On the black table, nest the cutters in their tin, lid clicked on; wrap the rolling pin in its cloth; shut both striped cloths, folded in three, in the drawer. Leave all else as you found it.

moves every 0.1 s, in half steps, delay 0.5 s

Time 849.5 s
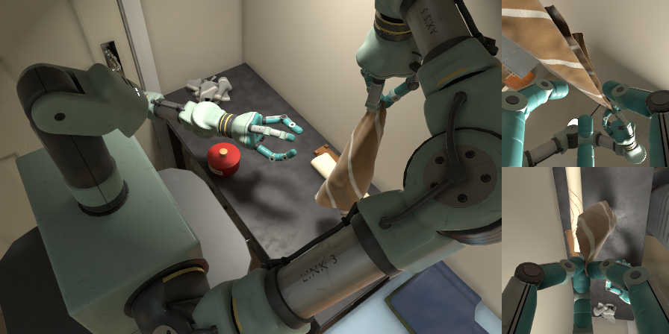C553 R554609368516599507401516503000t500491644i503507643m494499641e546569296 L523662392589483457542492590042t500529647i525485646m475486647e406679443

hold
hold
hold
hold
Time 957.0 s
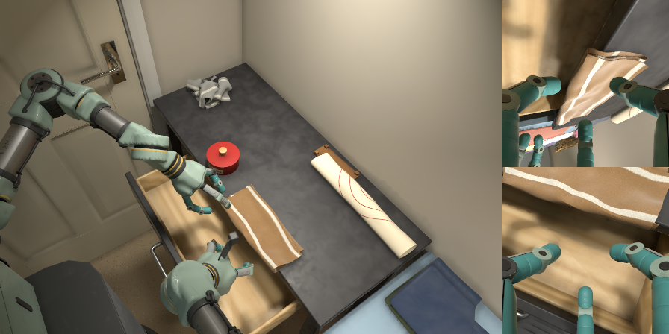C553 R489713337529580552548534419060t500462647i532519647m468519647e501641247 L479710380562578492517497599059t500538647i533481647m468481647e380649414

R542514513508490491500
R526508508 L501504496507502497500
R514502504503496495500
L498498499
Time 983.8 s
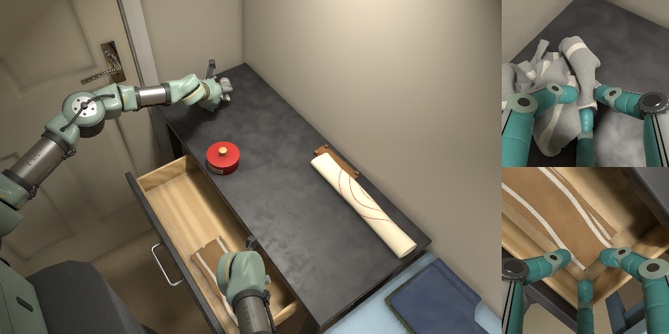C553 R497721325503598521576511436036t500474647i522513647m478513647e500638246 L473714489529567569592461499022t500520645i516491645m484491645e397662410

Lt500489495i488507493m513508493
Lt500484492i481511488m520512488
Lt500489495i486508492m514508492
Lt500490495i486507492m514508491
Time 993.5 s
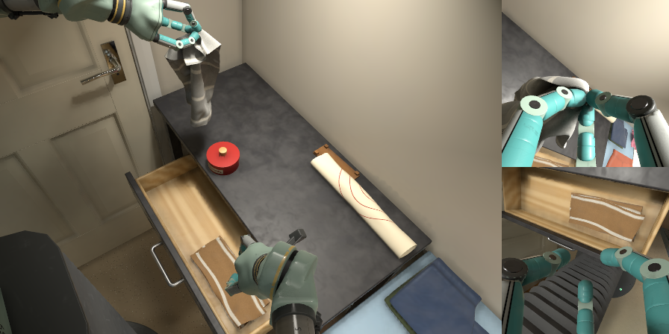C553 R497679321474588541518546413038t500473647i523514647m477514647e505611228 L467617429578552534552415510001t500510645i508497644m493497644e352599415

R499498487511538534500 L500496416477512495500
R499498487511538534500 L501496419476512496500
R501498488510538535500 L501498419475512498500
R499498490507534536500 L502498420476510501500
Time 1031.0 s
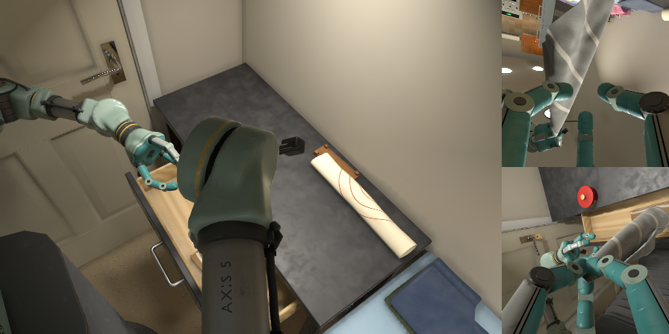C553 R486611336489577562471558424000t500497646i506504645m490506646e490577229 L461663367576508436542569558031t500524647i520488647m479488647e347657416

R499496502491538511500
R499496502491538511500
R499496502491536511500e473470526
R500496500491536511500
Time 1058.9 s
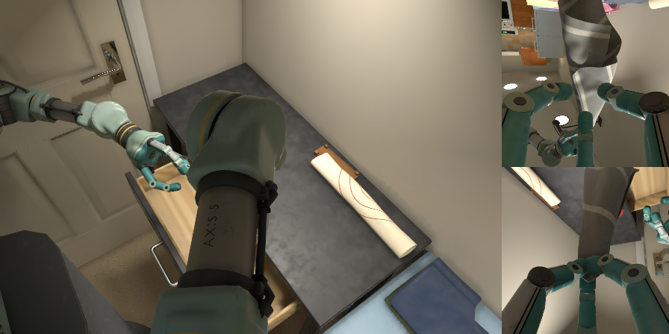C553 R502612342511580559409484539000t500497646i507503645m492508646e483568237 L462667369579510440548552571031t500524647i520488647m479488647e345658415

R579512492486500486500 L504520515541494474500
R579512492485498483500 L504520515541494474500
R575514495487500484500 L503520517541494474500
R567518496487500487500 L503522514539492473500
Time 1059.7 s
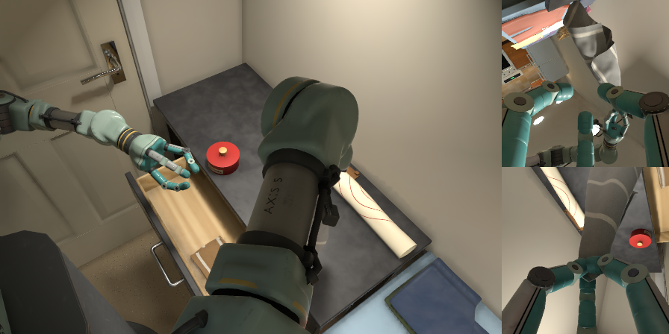C553 R525616341523586547408503539000t500497646i507503645m492508646e485571247 L463673375585511449550508586031t500524647i520488647m479488647e343664413

R494554513 L516524501537496484500
R486552517 L519524500536494485500
R480544523 L520524499535494487500
R477540528 L520526499533494486500
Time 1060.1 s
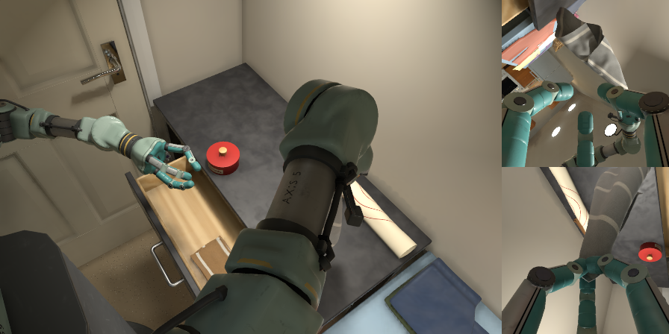C553 R535621341528587541408511538000t500497646i507503645m492508646e487573252 L464678378589508455546480587031t500524647i520488647m479488647e341669410

R473536530 L519526500533496486500
R472536532e496510536 L520526499533496486500
R471534533 L520524499535496487500
R471534533 L520526499535494487500
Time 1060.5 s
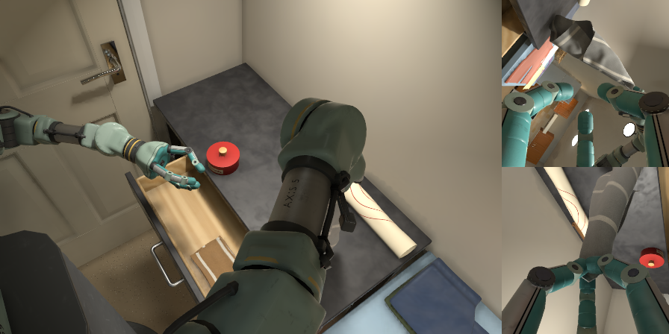C553 R534630343528587541409512539000t500497646i507503645m492508646e488576254 L466682379591509459541460582031t500524647i520488647m479488647e342673408

R471532533503498499500 L520526499535494487500
R470530535506498502500 L520524499535494487500
R470528535508498503500 L520524499535494487500
R469524537511498505500 L521524497533494486500
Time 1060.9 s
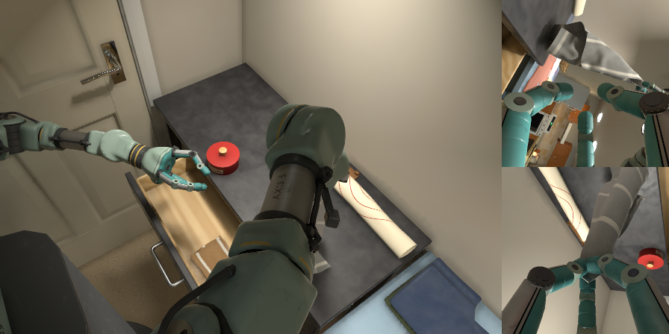C553 R531636348529587541409512539000t500497646i507503645m492508646e489578258 L470686379592509463536444574031t500524647i520488647m479488647e345677407

R467524536511498505500 L518526498532496488500
R467522536513496506500 L517524497529496488500
R466522537513496506500 L513518499525496490500
R467522536514496507500 L511512498519496493500
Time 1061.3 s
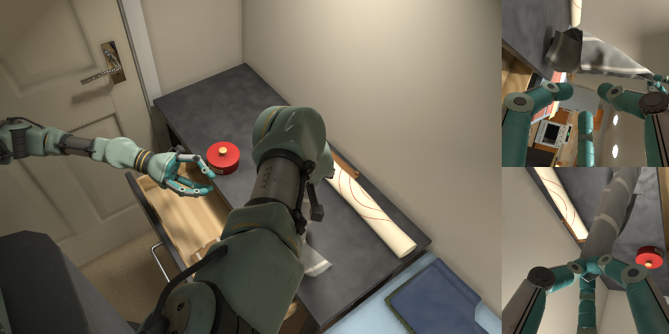C553 R527641354528586542408511538000t500497646i507503645m492508646e488579262 L473690380594509467529429564031t500524647i520488647m479488647e347680405

R469520537513496506500
R471520533513496506500
R475516527
R481510518508498503500 L499498497
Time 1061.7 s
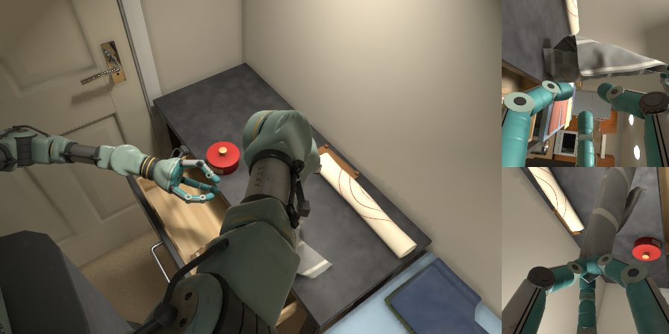C553 R522645360525585547408507538000t500497646i507503645m492508646e488581265 L476694380595508471523417552031t500524647i520488647m479488647e349684402

hold
hold
hold
R498498496502500501500
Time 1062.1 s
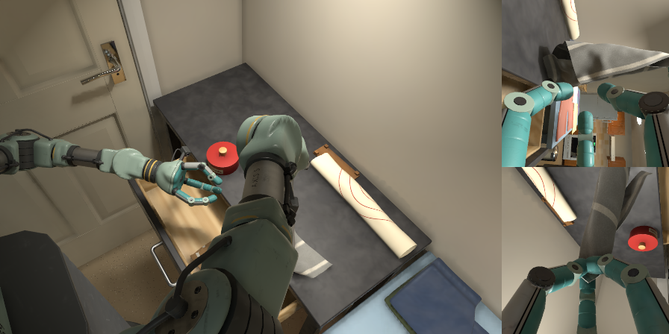C553 R517648366521582553407501536000t500497646i507503645m492508646e489584267 L477696380596508472520414546031t500524647i520488647m479488647e350686401

hold
hold
hold
hold
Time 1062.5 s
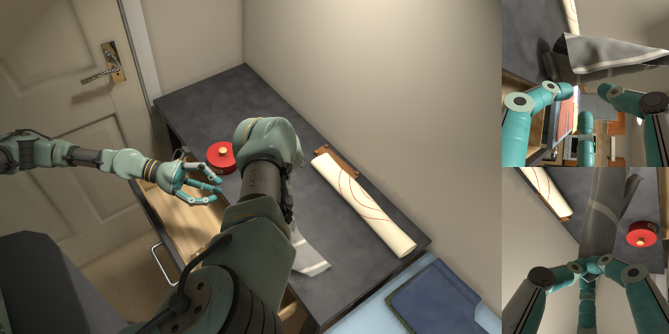C553 R515649369520581555406500535000t500497646i507503645m492508646e490585268 L477696380596508472520414546031t500524647i520488647m479488647e350686401

L501496496
L502494494
hold
hold
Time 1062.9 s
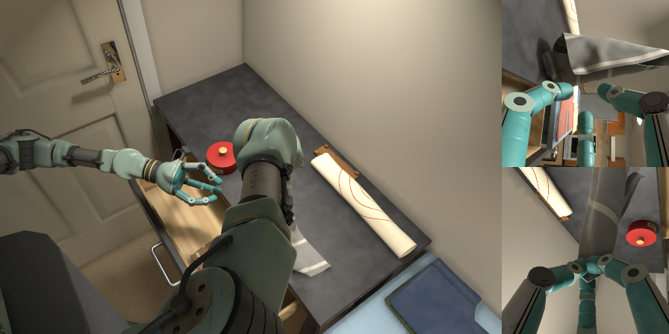C553 R515650369520581555406499535000t500497646i507503645m492508646e490585268 L477696380596508472520414547031t500524647i520488647m479488647e350686401

hold
hold
hold
hold
hold
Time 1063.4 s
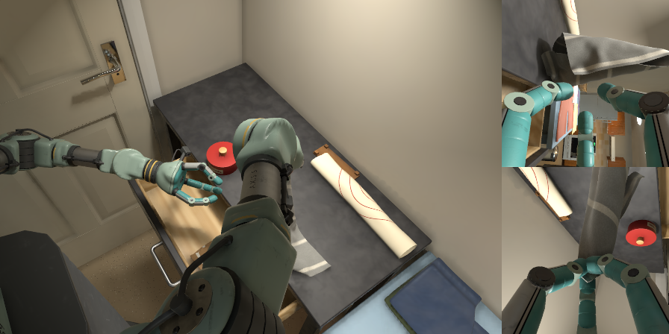C553 R515650369520581555406499535000t500497646i507503645m492508646e490585268 L477696380596508472520414547031t500524647i520488647m479488647e351686401

hold
hold
hold
hold
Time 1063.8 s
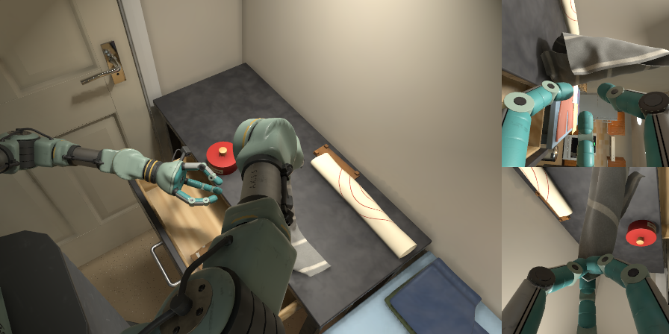C553 R515650369520581555406499535000t500497646i507503645m492508646e490585268 L477696380596508472520414547031t500524647i520488647m479488647e351686401

hold
hold
hold
hold
hold
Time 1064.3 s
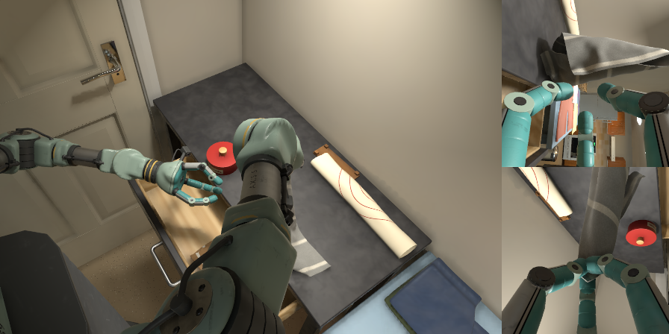C553 R515650369520581555406499535000t500497646i507503645m492508646e490585268 L477696380596508472520414547031t500524647i520488647m479488647e351686401

hold
hold
hold
hold
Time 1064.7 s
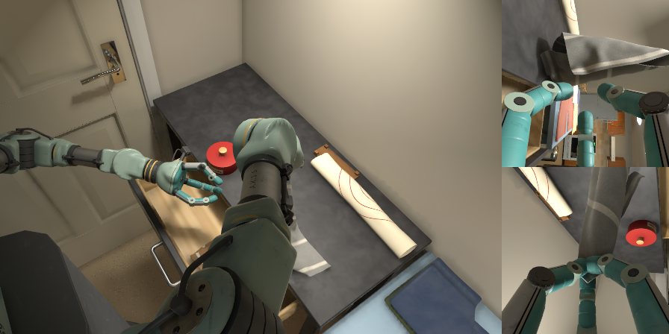C553 R515650369520581555406499535000t500497646i507503645m492508646e490585268 L477696380596508472520414547031t500524647i520488647m479488647e351686401

hold
hold
hold
hold
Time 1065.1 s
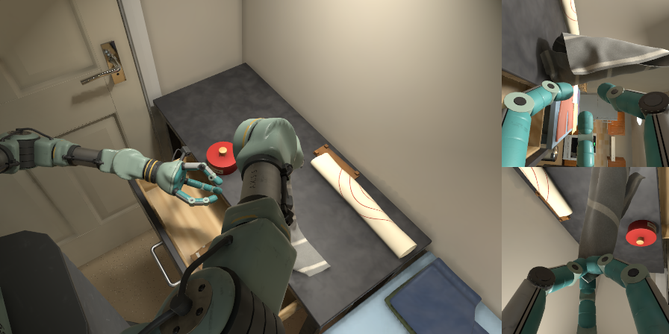C553 R515650369520581555406499535000t500497646i507503645m492508646e490585268 L477696380596508472520414547031t500524647i520488647m479488647e351686401

hold
hold
hold
hold
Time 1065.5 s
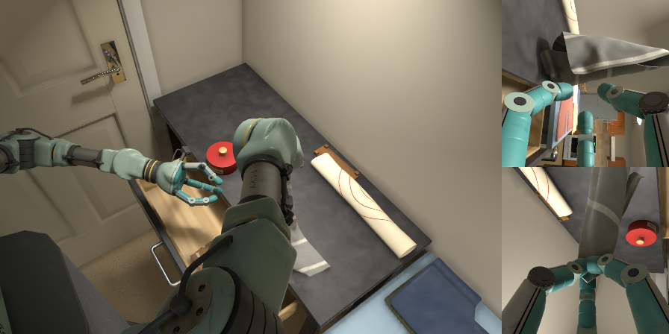C553 R515650369520581555406499535000t500497646i507503645m492508646e490585268 L477696380596508472520414547031t500524647i520488647m479488647e351686401

hold
hold
hold
hold
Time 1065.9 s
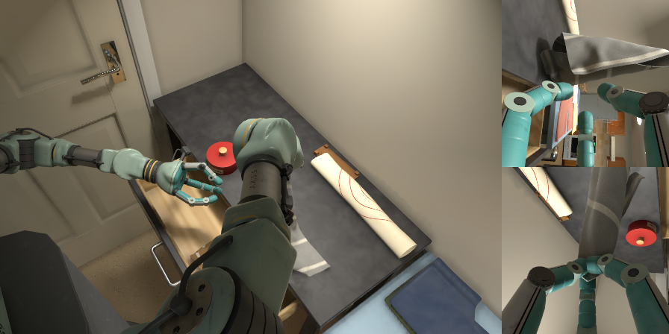C553 R515650369520581555406499535000t500497646i507503645m492508646e490585268 L477696380596508472520414547031t500524647i520488647m479488647e351686401

hold
hold
hold
hold
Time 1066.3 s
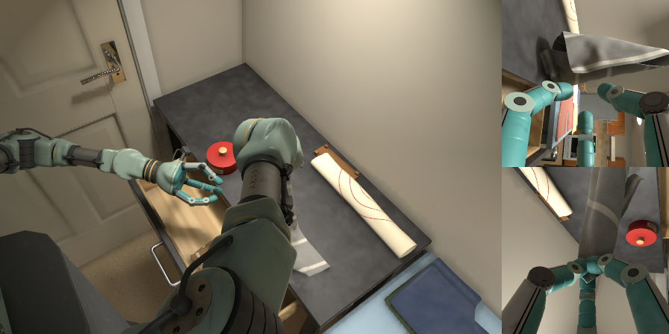C553 R515650369520581555406499535000t500497646i507503645m492508646e490585268 L477696380596508472520414547031t500524647i520488647m479488647e351686401

hold
hold
hold
hold
hold
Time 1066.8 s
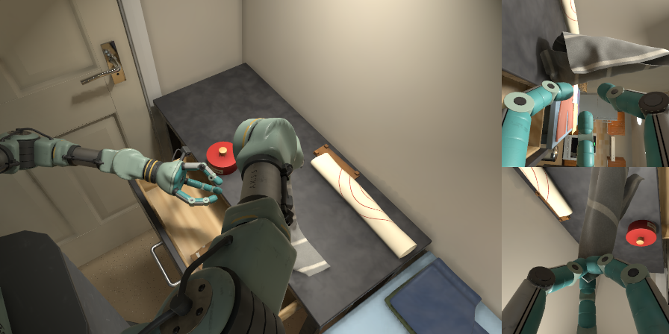C553 R515650369520581555406499535000t500497646i507503645m492508646e490585268 L477696380596508472520414547031t500524647i520488647m479488647e351686401

hold
hold
hold
hold
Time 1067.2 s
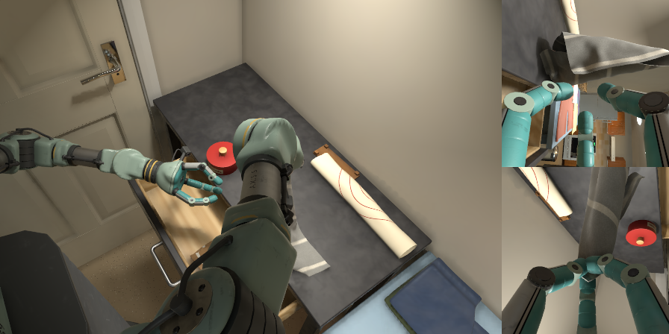C553 R515650369520581555406499535000t500497646i507503645m492508646e490585268 L477696380596508472520414547031t500524647i520488647m479488647e351686401

hold
hold
hold
hold
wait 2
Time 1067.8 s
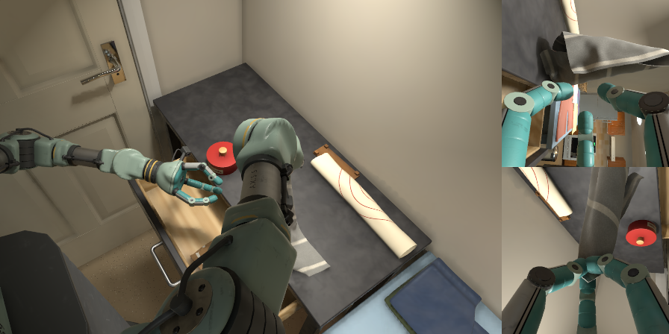C553 R515650369520581555406499535000t500497646i507503645m492508646e490585268 L477696380596508472520414547031t500524647i520488647m479488647e351686401

hold
hold
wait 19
L506500492501496498500
L512500486499494497500t500501500i501499500m499500500
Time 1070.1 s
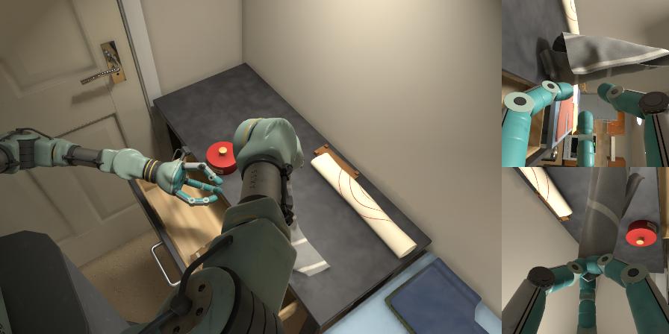C553 R515650369520581555406499535000t500497646i507503645m492508646e490585268 L477696380596508472520414547031t500524647i520488647m479488647e351686401

L520502477501490496500
R499498497 L525502473500486493500
L530506472500480493500t500501500m499499500
L538512468498474492500i501500500
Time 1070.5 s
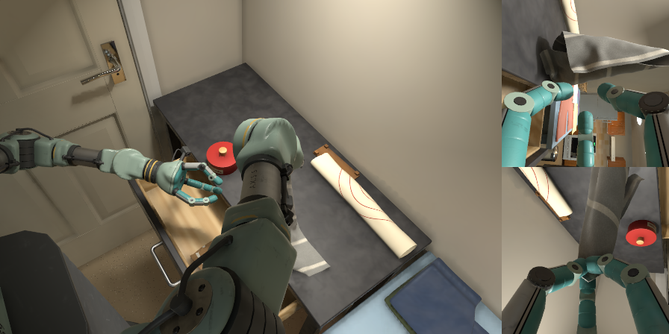C553 R515650369520581555406499535000t500497646i507503645m492508646e490585268 L477696380596508472520414547031t500524647i520488647m479488647e351686401

L546516459498470492500t500501500
L553518456501468491500
L556518455500468493500
L555514464500474493500
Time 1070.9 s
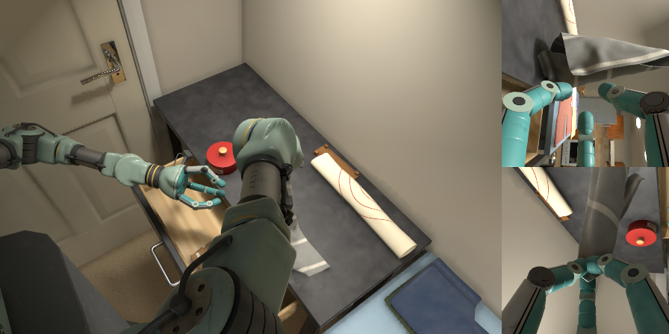C553 R515649369520581555406499535000t500497646i507503645m492508646e490585268 L480696378597506476517413547033t500524647i521487647m479488647e354681405

L554512473499480494500
L552508484
L549504491
L546502499
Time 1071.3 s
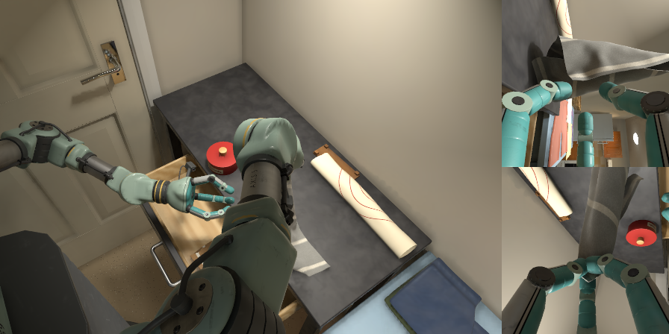C553 R515650369520581555406499535000t500497646i507503645m492508646e490586268 L486698373599501490506413550035t500525647i522487647m478487647e364682404

L540500505
L535500509e536492493
L531498508
L524496507
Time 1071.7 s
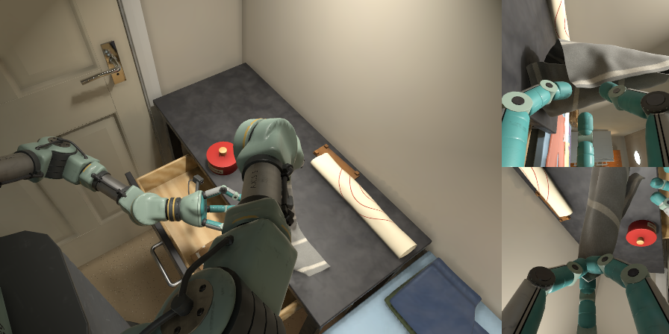C553 R515650369520581555406499535000t500497646i507503645m492508646e490586268 L495701369600497502497413550035t500526647i522487647m478487647e373689397

L517498507
hold
hold
hold
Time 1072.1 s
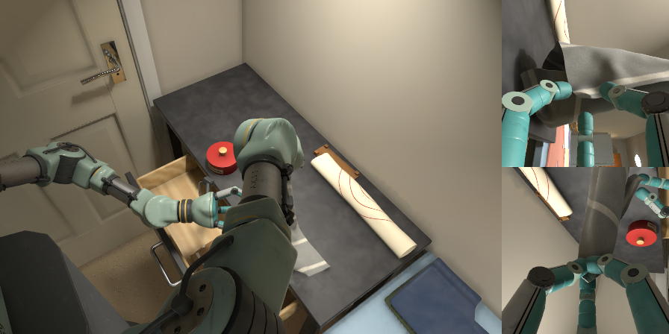C553 R515650369520581555406499535000t500497646i507503645m492508646e490585268 L502702369600497503496413550035t500526647i522487647m478487647e379689395

hold
L499496497
hold
hold
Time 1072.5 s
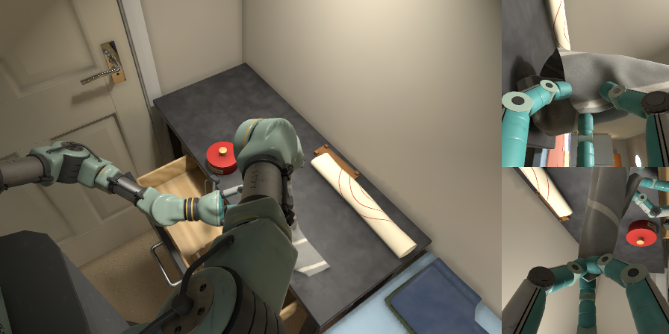C553 R515650369520581555406499535000t500497646i507503645m492508646e490585268 L505702371600497503496413550035t500526647i522487647m478487647e382688394

hold
hold
hold
hold
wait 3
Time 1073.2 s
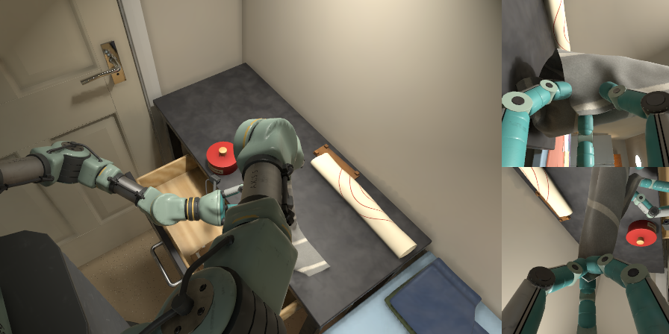C553 R515650369520581555406499535000t500497646i507503645m492508646e490585268 L505702371600497503496413550035t500526647i522487647m478487647e382688394

hold
hold
hold
hold
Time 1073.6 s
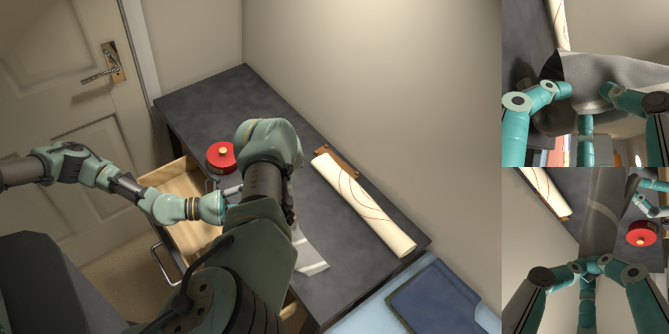C553 R515650369520581555406499535000t500497646i507503645m492508646e490585268 L505702371600497503496413550035t500526647i522487647m478487647e382688394

hold
hold
hold
hold
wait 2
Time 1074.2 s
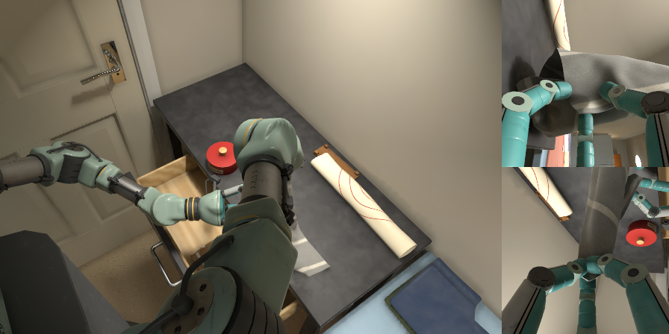C553 R515650369520581555406499535000t500497646i507503645m492508646e490585268 L505702371600497503496413550035t500526647i522487647m478487647e382688394

hold
hold
hold
hold
hold
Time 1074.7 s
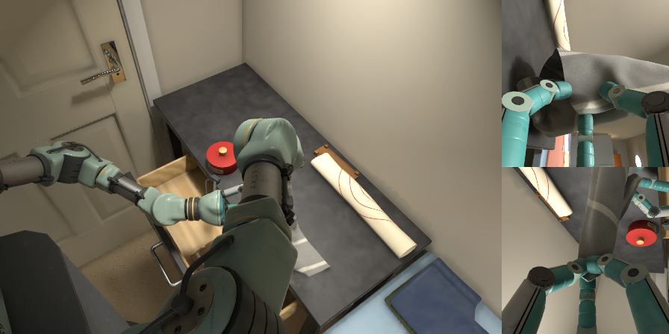C553 R515650369520581555406499535000t500497646i507503645m492508646e490585268 L505702371600497503496413550035t500526647i522487647m478487647e382688394

hold
hold
hold
hold
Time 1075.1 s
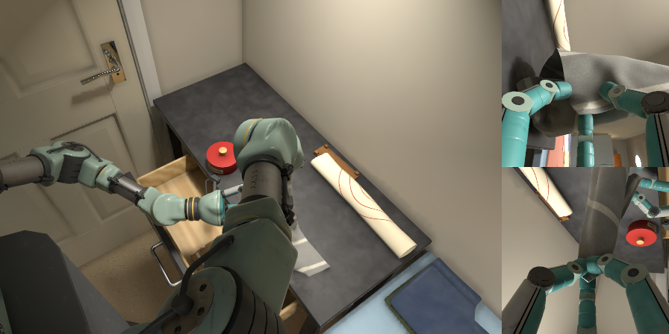C553 R515650369520581555406499535000t500497646i507503645m492508646e490585268 L505702371600497503496413550035t500526647i522487647m478487647e382688394

hold
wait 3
Lt500499500m501500500
hold
L499496497t500497499i497501499m503502499
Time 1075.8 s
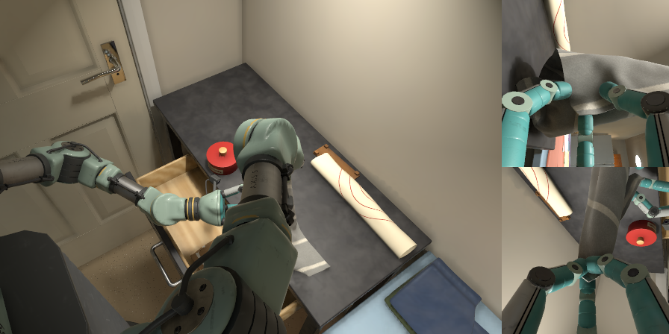C553 R515650369520581555406499535000t500497646i507503645m492508646e490585268 L505702371600497503496413550035t500526647i522487647m478487647e382688394

L501496498t500492497i491505496m509506496
Lt500494500i495502500m505503500
L504496498i498502501
Lt500501501i501500501m500500501
Lt500493497i491505496m509505496
Lt500497500i496502500m503502500
Lt500494498i493504497m507504497
Lt500502501i503498502m497498502
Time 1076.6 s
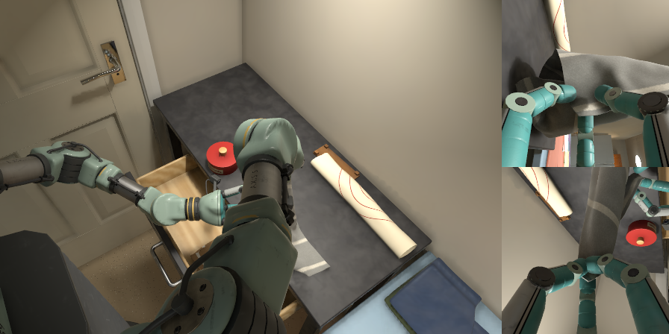C553 R515650369520581555406499535000t500497646i507503645m492508646e490585268 L506702371600497503496413550021t500519645i516490645m484491645e382688394

Lt500498499i497502499m503502499
Lt500493497i491505495m509505495
Lt500487494i484509490m516509490
Lt500503502i504498503m495497503
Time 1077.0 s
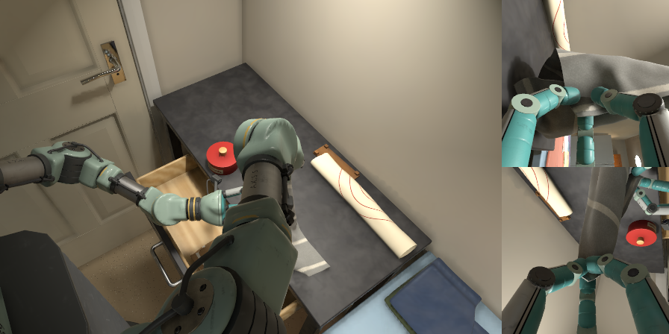C553 R515650369520581555406499535000t500497646i507503645m492508646e490585268 L506702371600497503496413550012t500515645i512493644m489493644e383688394

Lt500503501i501498502m500500501
Lt500498499i496501499m506503498
Lt500490495i487507492m514508492
Lt500484491i480511485m520511485
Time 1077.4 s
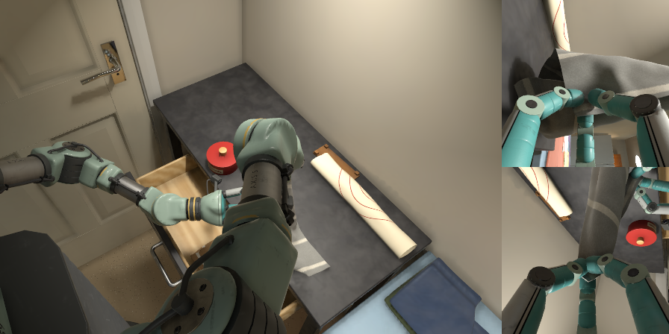C553 R515650369520581555406499535000t500497646i507503645m492508646e490585268 L506702371600497503496413550006t500512644i509495644m491495644e383688394

Lt500485492i480510486m521511485
hold
hold
Lt500485492i481509486m521511485
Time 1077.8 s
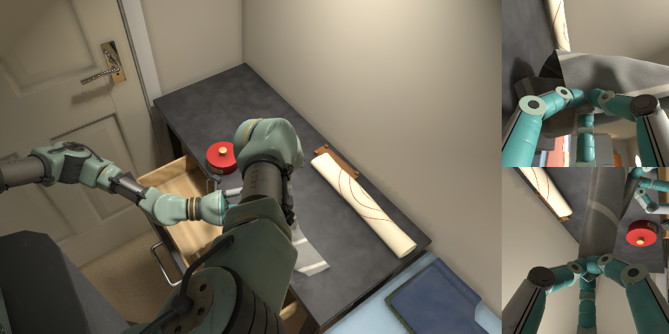C553 R515650369520581555406499535000t500497646i507503645m492508646e490585268 L506702371600497503496413550004t500512644i508496644m492496644e383688394

hold
hold
Lt500485491i480509485m522512484
hold
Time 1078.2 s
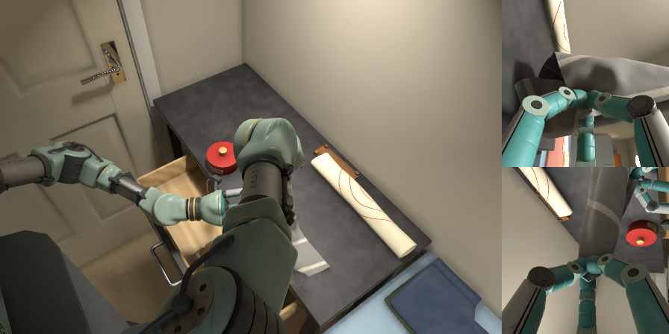C553 R515650369520581555406499535000t500497646i507503645m492508646e490585268 L506702371600497503496413550000t500508643i506499643m492497644e383688394

hold
hold
hold
L500498500
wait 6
